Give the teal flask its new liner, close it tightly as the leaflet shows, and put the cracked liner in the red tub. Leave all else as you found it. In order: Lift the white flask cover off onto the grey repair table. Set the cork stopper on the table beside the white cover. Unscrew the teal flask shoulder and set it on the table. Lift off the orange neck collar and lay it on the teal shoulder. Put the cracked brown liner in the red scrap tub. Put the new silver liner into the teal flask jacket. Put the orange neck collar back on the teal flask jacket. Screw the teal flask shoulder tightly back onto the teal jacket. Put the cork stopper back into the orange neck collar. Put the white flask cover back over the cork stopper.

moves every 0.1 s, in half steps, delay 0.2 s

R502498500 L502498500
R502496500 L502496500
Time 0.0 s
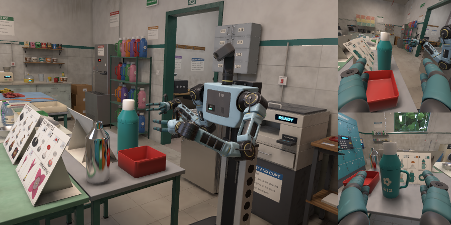C511 R478584695430507429429498570112t519434631i519566631m481566631r481434631e574615697 L502578569457507590590492543112t519566631i519434631m481434631r481566631e592602545

R502486500e500486500 L502486500e500486500
R502472500e500472500 L502472500e500472500
R502454500e500456500 L502454500e500456500
R504442502e498448504 L504442500e498446498
R502434502e497444506 L504434500e498442498
R502434500e498444504 L502434502e498442498
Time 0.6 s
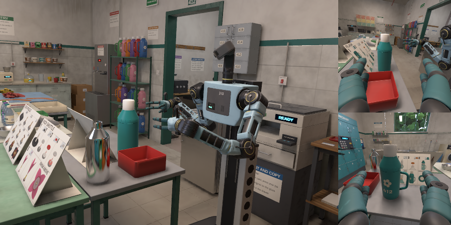C511 R478580695430507429429498570112t519434631i519566631m481566631r481434631e574611697 L502574569457507590590492543112t519566631i519434631m481434631r481566631e592599545

R502438500e498444502 L502438502e498442500
R502442500e500444500 L502442500e498444500
R502442500e500444500 L502444500e500444500
R502444500e500444500 L502444500e500444500
R504444500e500444498 L502444500e500444500
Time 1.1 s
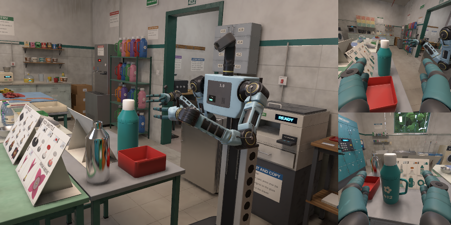C511 R478567695430507429429498570112t519434631i519566631m481566631r481434631e573600698 L502561569457507590590492543112t519566631i519434631m481434631r481566631e592587545

R504444500e500444498 L502444500e500444500
R502444500e500444498 L504444500e500444500
R502444500e500444500 L504444500e500444500
R502444500e500444500 L504444500e500444500
R502448502e500444498 L502448500e500446502
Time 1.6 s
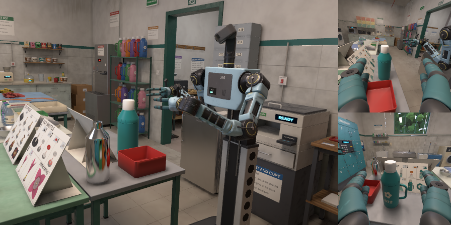C511 R478556695430507429429498570112t519434631i519566631m481566631r481434631e573588698 L502550569457507590590492543112t519566631i519434631m481434631r481566631e592576545

R502458502e503446492 L502458500e502448504
R502472500e503462492 L502472502e502464502
hold
hold
hold
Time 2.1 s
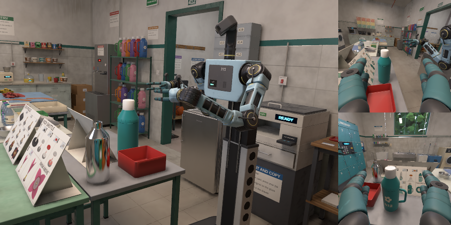C511 R478547695430507429429498570112t519434631i519566631m481566631r481434631e574577697 L502541569457507590590492543112t519566631i519434631m481434631r481566631e592565545

hold
R504498502 B501496500
B504486500
B508472499
B511459499
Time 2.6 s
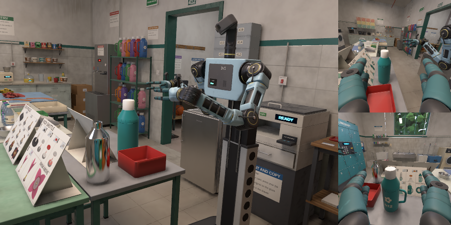C511 R478546695430507429429498570112t519434631i519566631m481566631r481434631e573577697 L502540569457507590590492543112t519566631i519434631m481434631r481566631e592564546

R489506513 B514450499
B516445499
B516443498
B515446498
B513454499
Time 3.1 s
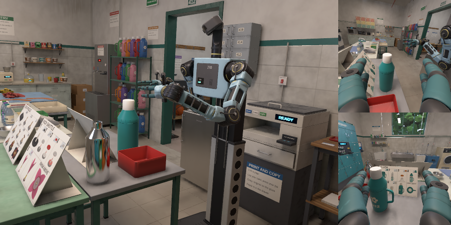C511 R459546713430507429429498571112t519434631i519566631m481566631r481434631e557577712 L482540587458507590590492543112t519566631i519434631m481434631r481566631e575564560

B510465499
B506478499
hold
hold
hold
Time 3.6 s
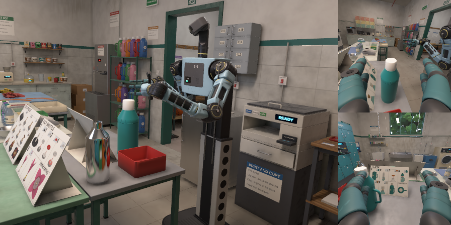C511 R444547727429507430429499571112t519434631i519566631m481566631r481434631e541577727 L467540601458507590590492542112t519566631i519434631m481434631r481566631e558564575

hold
hold
L495500506
hold
hold
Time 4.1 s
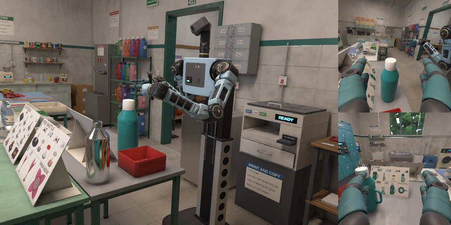C511 R445546726429507430429498571112t519434631i519566631m481566631r481434631e541577727 L468540600458507591590492542112t519566631i519434631m481434631r481566631e558564575

hold
Lt500501500i500499500m500499500r500501500
Lt500506497i500494497m500494497r500506497
Lt500516491i500484491m500484491r500516491
Lt500523485i500476485m500476485r500524485
